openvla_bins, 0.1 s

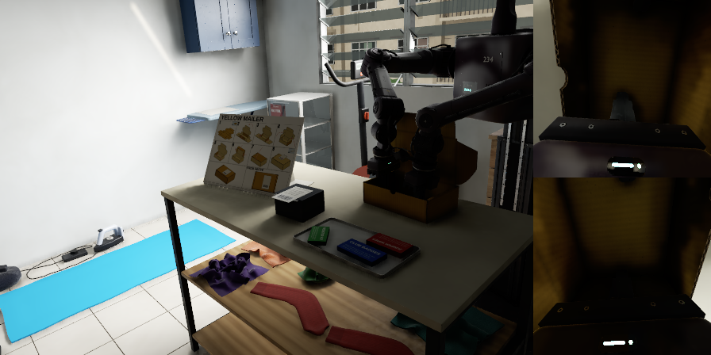R 397 46 1362, 11 92 37, -81 30 -51, 0. L 465 87 1244, 2 89 45, 83 -27 50, 0. Base. Camera 1337, -9 -94 -32

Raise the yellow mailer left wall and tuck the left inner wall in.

130 128 129 132 128 122 1 128 128 128 128 128 128 0 128 128 128
